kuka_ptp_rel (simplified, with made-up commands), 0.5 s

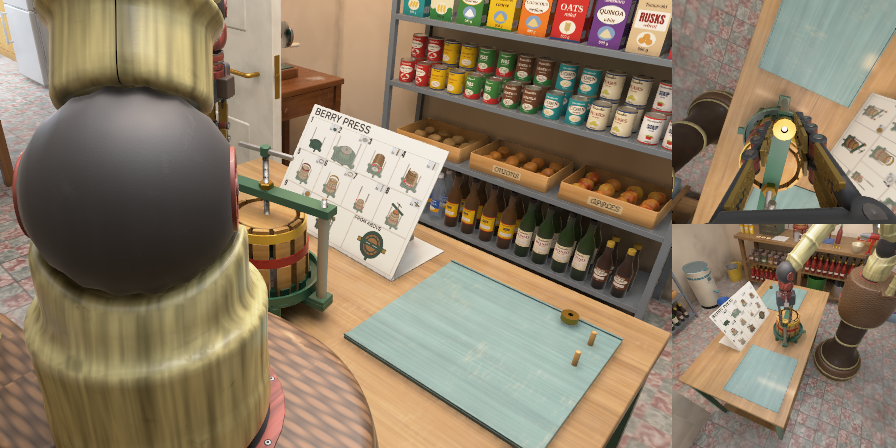R joints -45 35 26 69 0 49 115, 523 490 266, 0 0 -100, 94 33 0, 31. Torso joints 396. Base. Camera -144 -268 678, 72 50 -48, 59 -81 4

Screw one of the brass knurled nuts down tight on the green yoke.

PTP_REL {A1 0.05, A2 -0.09, A3 0.08, A4 0.11, A5 -0.04, A6 -0.20, A7 47.84}
GRIP(41.4)
